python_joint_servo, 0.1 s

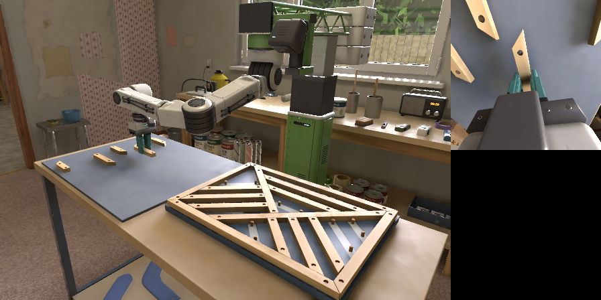R joints -8 75 85 95 -75 -96 4, 688 -319 41, 0 0 -100, -100 0 0, 21. Torso joints 351. Base. Camera 1324 698 468, -69 -63 -35, -67 74 0
arm.servo_j([-0.133, 1.306, 1.476, 1.653, -1.314, -1.680, 0.075])
arm.gripper.move(0.021)
torso.move(0.351)
base.move(0.000, 0.000, 0.000)

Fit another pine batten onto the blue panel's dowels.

arm.servo_j([-0.197, 1.351, 1.439, 1.729, -1.373, -1.729, 0.015])
arm.gripper.move(0.000)
